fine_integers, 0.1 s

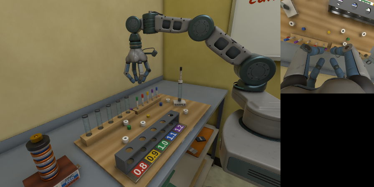R 596 23 222, 0 0 -100, 53 85 0, 32, tips 0 -26 156, 25 0 155, 0 25 155, -25 0 155. Base. Camera 131 575 424, 59 -72 -36, -78 -62 -6
59622,2329,22180,-8733,-30158,33,3211,0,-2610,15567,2536,0,15515,0,2501,15519,-2505,0,15518,0,0,0

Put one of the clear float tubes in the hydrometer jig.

61230,5183,21165,-10307,-29649,20,4158,0,-3046,15772,3055,0,15748,0,3020,15752,-3024,0,15752,-9,0,-1
